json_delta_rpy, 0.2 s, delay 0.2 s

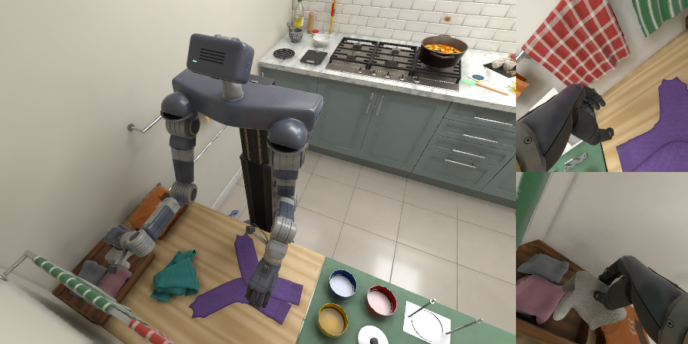R 504 -322 978, 0 -39 -92, 1 -92 39, 6, tips 15 34 124, 22 55 126, 5 55 127, -13 49 122, -28 49 110. L 429 253 1003, 18 -2 -98, -98 8 -18, 47, tips 15 -16 125, 21 -78 125, 4 -78 125, -13 -78 122, -28 -80 109. Base. Camera 650 420 1899, -58 -33 -75, -44 90 -6

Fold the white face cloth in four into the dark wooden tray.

{"right": {"position": {"x": 2.0, "y": -31.6, "z": -2.2}, "rotation": {"roll": -0.4, "pitch": 0.1, "yaw": 0.1}, "grip": 0.01}}
